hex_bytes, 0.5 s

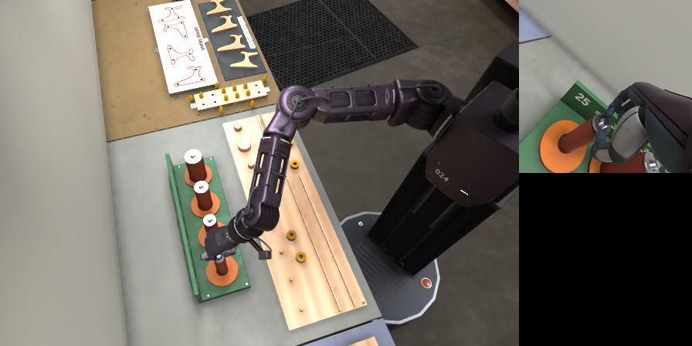R -98 904 305, -10 99 -1, -96 -10 -27, 13, tips 14 21 91, 14 56 93, 5 38 53, -8 36 47, -18 35 43. Base. Camera 1028, 1 85 52, 100 -1 0

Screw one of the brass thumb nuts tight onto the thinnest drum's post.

800800800800800800C187FD7D87F87FE8637F38008008418027EF8397FC7F3826800800800
